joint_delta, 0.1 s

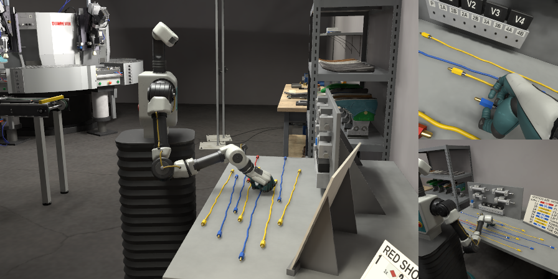R joints -2 24 112 26 -64 32, 459 -288 -4, 11 36 -93, 96 -27 0, 10, tips 18 29 106, 18 65 107, 6 43 74, -10 40 66, -21 39 60. Torso joints 373. Base. Camera 203 -2121 651, 1 97 -22, 100 -2 -1

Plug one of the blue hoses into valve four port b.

R500498496499502498501t499499501i499501501m500500500r500500500l501500499 B500500500
